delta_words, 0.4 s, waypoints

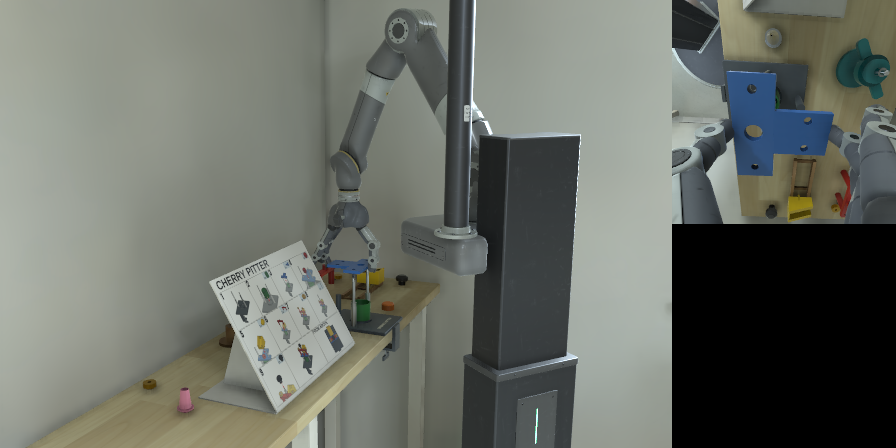R 34 479 1871, 0 100 0, -92 0 40, 108, tips 0 -69 176, 30 101 174, 0 62 179, -30 96 176. Base. Camera 654, 0 19 98, 100 0 0

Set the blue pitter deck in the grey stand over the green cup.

R down 26 tipaway 0 close 15t500523501i500506496m500468497r500500500 B500500500
